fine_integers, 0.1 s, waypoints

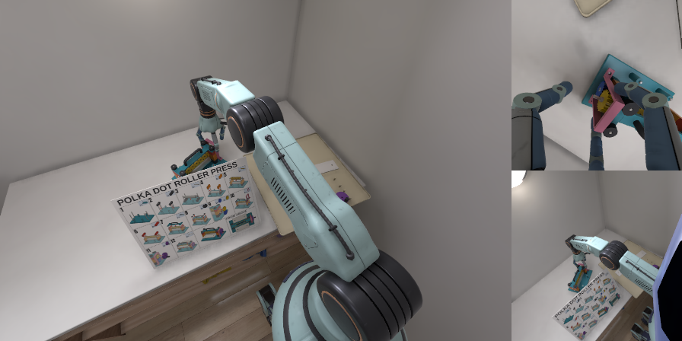R 663 80 96, -5 6 -100, -44 89 7, 69, tips 0 -49 147, 35 18 148, -34 19 147. Base. Head -26 54. Camera 37 178 732, 52 -25 -81, -44 -90 0
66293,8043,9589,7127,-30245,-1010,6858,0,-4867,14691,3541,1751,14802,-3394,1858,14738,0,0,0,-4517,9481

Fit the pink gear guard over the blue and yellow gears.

66289,8273,9542,7125,-30239,-1040,5398,0,-4869,14688,3014,1978,14723,-2893,1940,14670,-9,7,4,-4527,9424
